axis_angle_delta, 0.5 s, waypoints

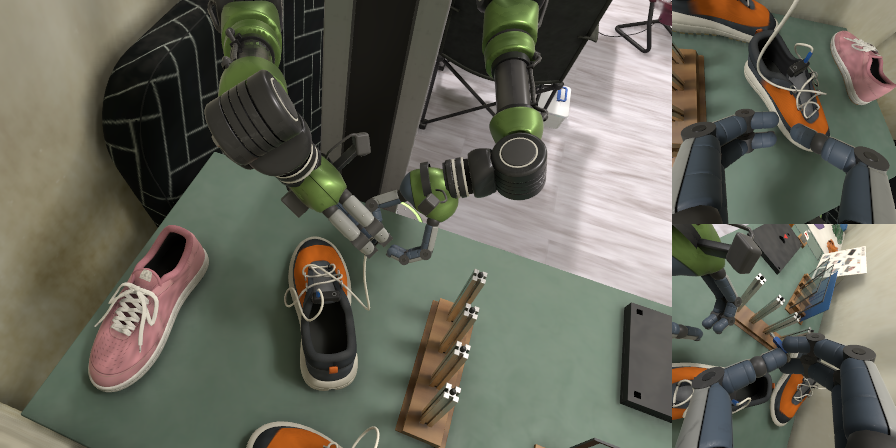R 484 78 270, 24 77 -59, 67 31 68, 0, tips 0 -5 127, 12 7 130, -12 1 128. L 415 89 154, 55 -45 -70, -41 -88 24, 12, tips 0 15 129, 12 -14 130, -12 -14 131. Base. Camera 810 71 790, -55 -8 -83, -22 98 4

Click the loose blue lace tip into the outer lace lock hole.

right position: 0.5 -1.6 -3.0; rotation: -0.22 -0.37 0.90 48.8; thumb: 0.0 1.2 -0.9; index: 0.0 -1.2 -0.6; middle: 0.0 -0.8 -0.5
left position: 0.0 0.0 0.0; gripper: 1.2; thumb: 0.0 0.0 0.0; index: 0.0 0.0 0.0; middle: 0.0 0.0 0.0
base: 0.0 0.0 0.0
